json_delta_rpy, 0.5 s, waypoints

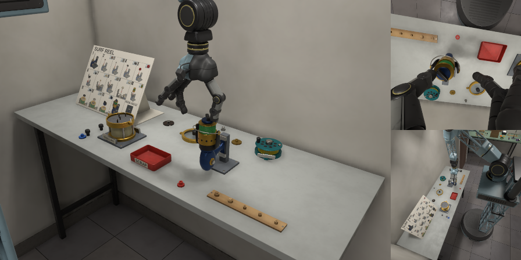R 522 -241 222, 0 0 -100, -9 100 0, 85, tips 0 -58 176, 30 124 157, 0 50 178, -30 123 158. Base. Camera -221 -830 619, 70 56 -44, 63 -78 0

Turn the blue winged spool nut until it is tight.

{"arm": {"position": {"x": -12.8, "y": 32.7, "z": -0.2}, "rotation": {"roll": 0.0, "pitch": 0.1, "yaw": -0.2}, "grip": 0.45, "thumb": {"thumb_x": 0.0, "thumb_y": 6.4, "thumb_z": 0.2}, "middle": {"middle_x": 0.0, "middle_y": 0.0, "middle_z": 0.5}, "ring": {"ring_x": 0.0, "ring_y": 1.6, "ring_z": -1.1}}}
